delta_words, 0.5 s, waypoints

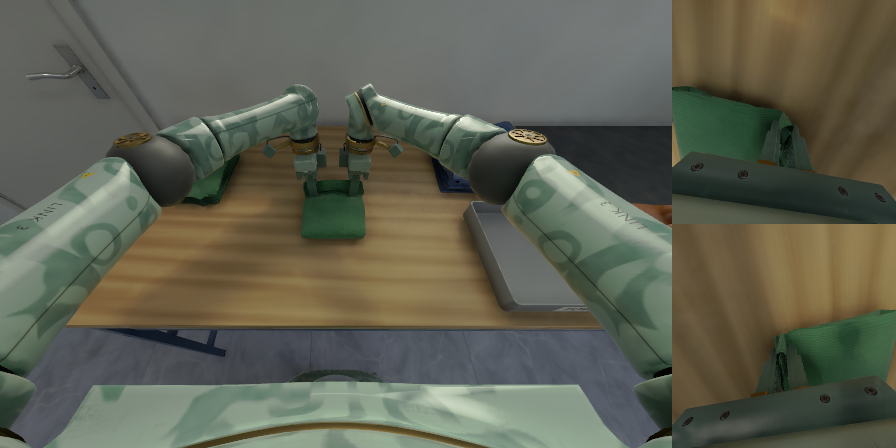R 46 452 430, -6 99 -15, 0 -15 -99, 10. L -62 453 431, 7 99 -16, 0 16 99, 11. Base. Head 0 55. Camera 472, 0 82 57, 100 0 0

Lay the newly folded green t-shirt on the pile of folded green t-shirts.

R up 4 near 2 tipaway 0 close 5 L up 4 near 1 tipaway 0 close 5 B500500500
